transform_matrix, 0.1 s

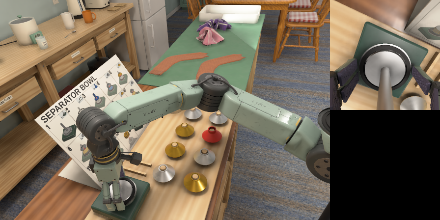R 751 238 66, 0 0 -100, 41 -91 0, 97. Base. Camera 418 532 648, 37 -70 -61, -91 -40 -9
matrix: 0.910 0.415 0.003 0.751 0.415 -0.910 0.000 0.238 0.002 0.001 -1.000 0.066; gripper: 0.097
base: 0.000 0.000 0.000

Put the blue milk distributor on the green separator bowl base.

matrix: 0.910 0.415 0.003 0.751 0.415 -0.910 0.001 0.239 0.003 0.000 -1.000 0.066; gripper: 0.099
